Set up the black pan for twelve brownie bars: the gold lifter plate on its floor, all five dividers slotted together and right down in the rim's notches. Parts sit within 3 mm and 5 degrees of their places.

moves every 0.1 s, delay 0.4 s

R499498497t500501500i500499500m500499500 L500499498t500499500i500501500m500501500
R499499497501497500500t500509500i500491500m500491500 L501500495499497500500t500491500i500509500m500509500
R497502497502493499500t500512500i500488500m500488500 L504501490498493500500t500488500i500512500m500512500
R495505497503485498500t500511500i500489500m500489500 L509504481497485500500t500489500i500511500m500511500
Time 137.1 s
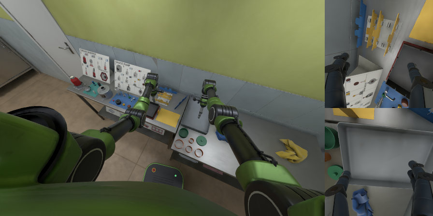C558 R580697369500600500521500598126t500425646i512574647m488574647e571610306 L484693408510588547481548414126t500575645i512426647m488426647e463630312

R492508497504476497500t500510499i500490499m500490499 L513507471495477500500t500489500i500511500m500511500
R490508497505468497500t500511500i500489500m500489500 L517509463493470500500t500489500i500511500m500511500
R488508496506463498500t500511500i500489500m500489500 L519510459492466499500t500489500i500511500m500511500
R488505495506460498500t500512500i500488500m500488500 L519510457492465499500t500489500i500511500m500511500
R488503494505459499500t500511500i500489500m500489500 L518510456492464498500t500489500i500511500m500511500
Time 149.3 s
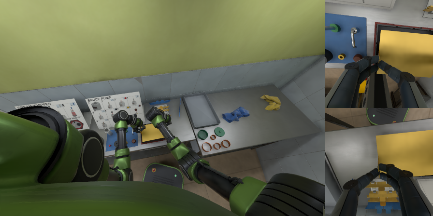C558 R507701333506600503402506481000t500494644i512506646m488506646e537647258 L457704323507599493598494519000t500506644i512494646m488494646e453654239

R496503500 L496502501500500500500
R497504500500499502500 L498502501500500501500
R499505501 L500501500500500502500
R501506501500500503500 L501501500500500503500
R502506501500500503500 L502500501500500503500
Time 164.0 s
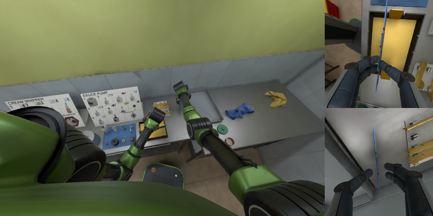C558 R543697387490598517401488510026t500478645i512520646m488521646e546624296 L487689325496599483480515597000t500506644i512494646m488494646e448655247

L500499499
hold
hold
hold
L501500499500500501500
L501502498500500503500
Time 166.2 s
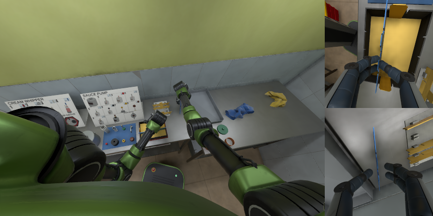C558 R543697387490598517401488510026t500478645i512520646m488521646e546624296 L487697324490598482479515597000t500506644i512494646m488494646e448655247

L502506499
L502507499
L501507499500500501500
L501507499
L500506499
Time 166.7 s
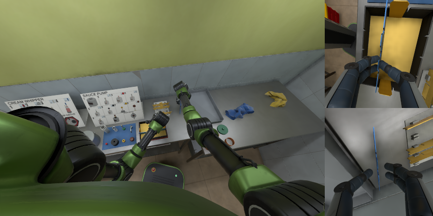C558 R543697387490598517401488510026t500478645i512520646m488521646e546624295 L487700324485597481479515596000t500506644i512494646m488494646e449655249

L500506499
L500504499
hold
hold
R500505498t500504500i500496500m500496500 L500500499t500487494i500513494m500513494
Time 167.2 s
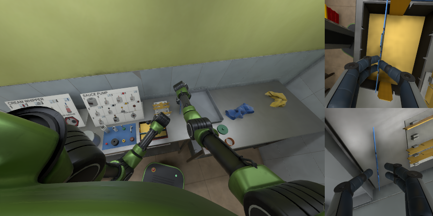C558 R543697387490598517401488510026t500478645i512520646m488521646e546624295 L488703324484597481479515596000t500506644i512494646m488494646e449655249

R500511497 L500499499t500498499i500502499m500502499
R500517496t500504500 Lt500501500i500499500m500499500
R500518497t500504500i500496500m500496500 L500499499t500502500i500498500m500498500
R500514498t500504500i500496500m500496500 Lt500503500i500497500m500497500
R500509498t500504500i500496500m500496500 L500498499t500506500i500494500m500493500
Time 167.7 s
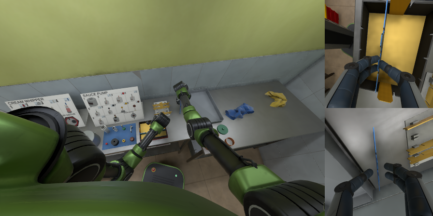C558 R543699387490598517401488510021t500481645i512518646m488519646e546624296 L488703324484597481479515596000t500507644i512493646m488493646e449655249

Rt500504500i500496500m500496500 L500491499t500513500i500488500m500488500
Rt500504500i500496500m500496500 L499482500t500511501
Rt500504500i500496500m500496500 L493469505501496499500
Rt500504500i500496500m500496500 L485461512502492498500
Rt500504500i500496500m500496500 L474458522504485497500
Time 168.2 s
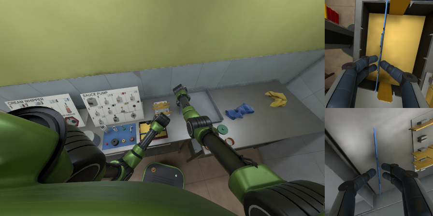C558 R543705386490598517401488510010t500486645i512513646m488514646e545623297 L488703324484597481479515596012t500515645i512486646m488486646e449655249

Rt500504500i500496500m500496500 L465461530505480497500
Rt500499500i500501500m500496500 L459463535507477497500
R500498499t500501500i500499500m500499500 L457465536507476497500
R500491498t500510495i500492497m500493497 L457465536508476498500
R498482496500498500500t500521489i500484493m500486493 L458465536508475499500
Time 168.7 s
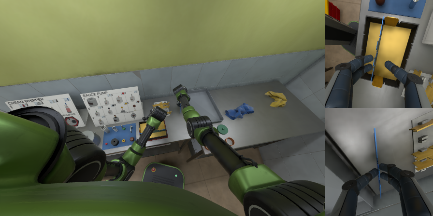C558 R543705386490598517401488510000t500491645i512508647m488508646e545623297 L480688331490598483465513593026t500522645i512479646m488479646e451655252

R489474488501489500500t500525484i500480489m500481489 L458465536508475499500
R478470479501478500500t500524485 L459465535508476500500
R468473470502469501500t500523486i500480489m500480489 L463469531507479500500
R463477466502465501500i500480490 L470475524506482501500
R462481465502463501500 L480483517504488501500
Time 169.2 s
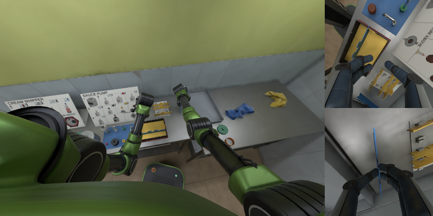C558 R542700385489598517401488507000t500494644i512507646m488507646e546626293 L462673347499600492434505575026t500522645i512479646m488479646e454654263

R462484465502462501500 L488489510502492501500
R462486465501462501500 L494494505
R462487466501463502500 L498497502
R461489466501463502500 L499498500
R461490466500463502500 L500498499501500500500
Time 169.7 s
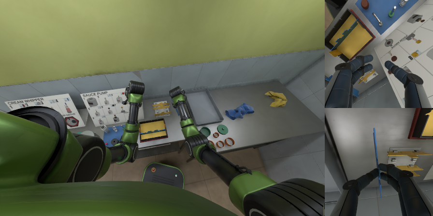C558 R527691372481597512410488458000t500494644i512507646m488507646e545641275 L450663358500600500418500557026t500522645i512479646m488479646e454652274

R461493466500462501500
R461494467500462502500
R461495467500462502500
R461496467500463502500
R461495467500463502500
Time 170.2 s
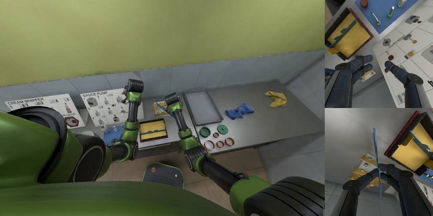C558 R510686357476597500446487417000t500494644i512507646m488507646e544647263 L449662358500600500417500556026t500522645i512479646m488479646e454652275

R462498467499464502500
R467506471499468501500
R474516477499475501500
R485519486500485501500
R493516493
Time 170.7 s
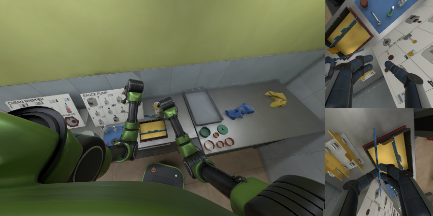C558 R493685343478597487499486401000t500494644i512507646m488507646e543649258 L449662358500600500417500556026t500522645i512479646m488479646e454652275

R499511497500498501500
R501506498t500522487i500480489
hold
R501500499
hold
